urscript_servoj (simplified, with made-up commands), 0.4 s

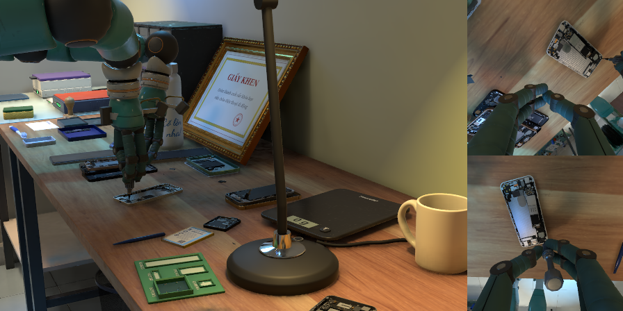R joints 115 57 -90 101 95 -75 153, 510 -118 63, 0 0 -100, 9 -100 0, 4, tips 0 -10 145, 12 9 146, -12 12 145. L joints 108 27 -70 47 -81 95 -95, 581 20 57, -28 -12 -95, -70 -65 29, 0, tips 0 4 144, 12 -4 146, -12 -5 146. Torso joints 383. Base. Camera 172 -1256 391, 43 87 -25, 90 -45 -2
right: servoj([2.0056, 0.9869, -1.5730, 1.7645, 1.6569, -1.3146, 2.6740])
right: rq_move(248)
right: set_thumb([0.000, -0.010, 0.145])
right: set_index([0.012, 0.009, 0.146])
right: set_middle([-0.012, 0.012, 0.145])
left: servoj([1.8797, 0.4667, -1.2222, 0.8127, -1.4073, 1.6554, -1.6557])
left: rq_move(255)
left: set_thumb([0.000, 0.004, 0.144])
left: set_index([0.012, -0.004, 0.146])
left: set_middle([-0.012, -0.005, 0.146])
set_torso([0.383])
set_base([0.000, 0.000, 0.0000])

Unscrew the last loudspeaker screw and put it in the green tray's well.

right: servoj([2.0077, 0.9884, -1.5714, 1.7665, 1.6589, -1.3176, 2.6744])
right: rq_move(255)
right: set_thumb([0.000, 0.010, 0.134])
right: set_index([0.012, -0.003, 0.141])
right: set_middle([-0.012, -0.008, 0.135])
left: servoj([1.8798, 0.4673, -1.2220, 0.8143, -1.4072, 1.6555, -1.6548])
left: set_thumb([0.000, 0.003, 0.144])
left: set_index([0.012, -0.003, 0.146])
left: set_middle([-0.012, -0.004, 0.145])
